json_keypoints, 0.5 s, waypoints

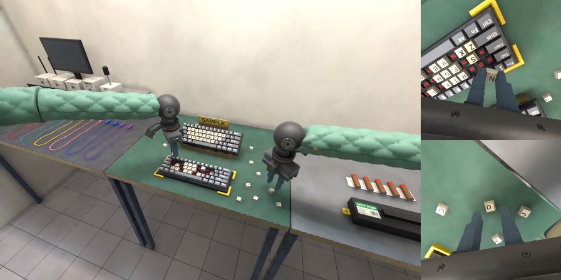R 619 -141 48, 0 0 -100, -76 -64 0, 28. L 699 258 72, 1 0 -100, 80 61 1, 16. Camera 148 15 572, 79 13 -60, 16 -99 0
{"right": {"points": [620.0, -141.0, 167.8, 637.8, -125.3, 47.7, 601.1, -156.2, 47.8]}, "left": {"points": [698.9, 257.9, 192.0, 713.9, 269.3, 72.1, 685.0, 247.3, 71.9]}}

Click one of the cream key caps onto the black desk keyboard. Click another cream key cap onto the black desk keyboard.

{"right": {"points": [620.2, -140.9, 168.1, 638.1, -125.0, 48.1, 601.4, -156.0, 48.1]}, "left": {"points": [658.6, 205.9, 187.3, 663.3, 214.9, 67.3, 653.0, 197.8, 67.3]}}
